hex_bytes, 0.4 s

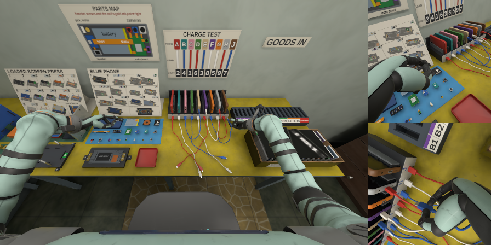R 244 536 427, -87 17 46, 26 95 15, 2, tips 15 29 90, 15 49 92, 6 38 53. L -300 432 297, 56 82 -11, -19 0 -98, 0, tips 28 -66 79, 24 -92 102, 5 -34 54. Base. Head 0 49. Camera 1441, 0 79 62, 100 0 0

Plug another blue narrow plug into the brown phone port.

9B58BF88E9A9AB99A1FFF800800800800800800800800800800800800800800800FFF800800800800800800800800800800800800800800
